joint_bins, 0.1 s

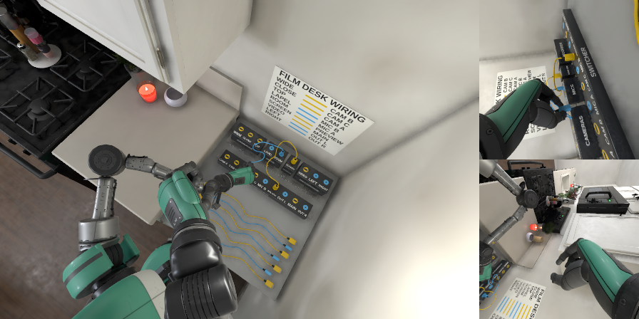R joints 151 -3 -50 44 102 -87 -53, 407 135 582, 70 24 -67, -32 95 1, 10, tips 15 29 125, 15 65 125, 6 44 74, -10 40 66, -21 39 60. L joints 131 52 -124 115 26 -48 30, 650 198 102, 69 48 -55, -63 77 -11, 1, tips 15 -36 124, 16 -57 125, 7 -45 62, -10 -44 56, -22 -42 51. Torso joints 169. Base. Camera 355 17 1028, 29 22 -93, 77 -63 8

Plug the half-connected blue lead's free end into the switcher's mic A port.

128 128 128 127 128 128 127 26 128 128 128 128 128 128 128 128 128 128 128 128 128 128 128 126 127 128 127 122 127 128 0 128 128 128 128 128 128 128 128 128 128 128 128 128 128 128 128 128 128 128
